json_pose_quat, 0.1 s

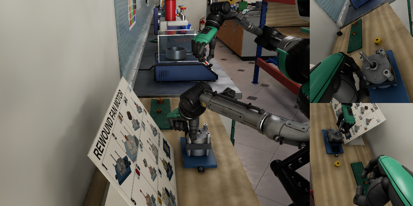R 403 -286 1092, -1 0 -100, 71 70 -1, 8, tips 17 30 107, 18 64 108, 6 43 74, -10 40 66, -21 39 59. L 497 31 937, -6 -9 -99, -30 95 -7, 0, tips 20 -36 106, 18 -59 110, 6 -44 65, -10 -41 57, -21 -40 52. Base. Camera 573 762 1363, 3 -92 -39, -100 -2 -3
{"right": {"position": [0.403, -0.286, 1.092], "rotation": [0.002, -0.385, -0.923, 0.003], "gripper": 0.008, "thumb": [0.017, 0.030, 0.107], "index": [0.018, 0.064, 0.108], "middle": [0.006, 0.043, 0.074], "ring": [-0.010, 0.040, 0.066], "little": [-0.021, 0.039, 0.059]}, "left": {"position": [0.497, 0.031, 0.937], "rotation": [0.038, 0.151, -0.987, 0.041], "gripper": 0.000, "thumb": [0.020, -0.036, 0.106], "index": [0.018, -0.059, 0.110], "middle": [0.006, -0.044, 0.065], "ring": [-0.010, -0.041, 0.057], "little": [-0.021, -0.040, 0.052]}, "base": [0.000, 0.000, 0.000]}

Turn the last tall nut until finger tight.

{"left": {"position": [0.495, 0.030, 0.937], "rotation": [0.040, 0.149, -0.987, 0.040], "thumb": [0.020, -0.056, 0.093], "index": [0.024, -0.036, 0.091], "middle": [0.006, -0.044, 0.064]}}
